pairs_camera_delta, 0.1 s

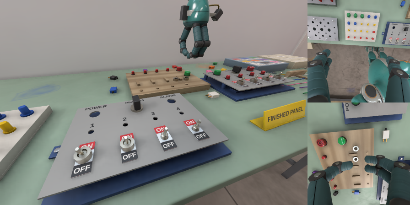R 120 -155 377, 0 84 54, 27 52 -81, 24, tips 0 -21 129, 12 20 131, -12 20 131. L -360 -176 -110, 0 84 55, 95 -16 25, 126, tips 0 75 145, 12 -74 147, -12 -74 147. Base. Head -18 33. Camera 183, 0 -84 -55

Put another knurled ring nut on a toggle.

R: position x=+7 y=+14 z=+26 rotation rx=+0.4 ry=-5.0 rz=-3.8 thumb thumb_x=+0 thumb_y=+0 thumb_z=+0 index index_x=+0 index_y=+0 index_z=+0 middle middle_x=+0 middle_y=+0 middle_z=+0 | L: position x=+0 y=+0 z=+0 | head pan=+0.0 tilt=-0.1
